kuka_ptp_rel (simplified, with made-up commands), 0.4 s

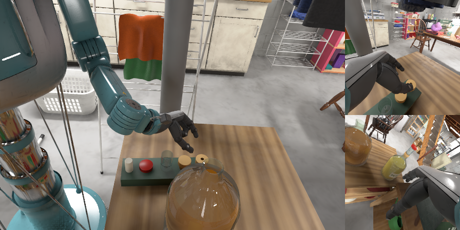R joints 50 40 -61 136 29 -103 72, 385 -140 335, 0 0 -100, 100 0 0, 96, tips 15 -12 123, 21 106 124, 4 106 125. L joints 9 6 -21 86 -47 -90 149, 452 321 143, 65 27 -71, 38 -92 0, 29, tips 15 -17 125, 15 -77 126, 6 -44 75. Torso joints 475. Base. Camera 682 -91 622, -46 61 -64, 76 65 7

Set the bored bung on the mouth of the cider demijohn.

R: PTP_REL {A1 0.07, A2 0.03, A3 0.09, A4 0.15, A5 0.12, A6 -0.14, A7 0.03}
L: PTP_REL {A1 3.92, A2 -3.25, A3 1.22, A4 -14.49, A5 -1.88, A6 2.70, A7 9.72}
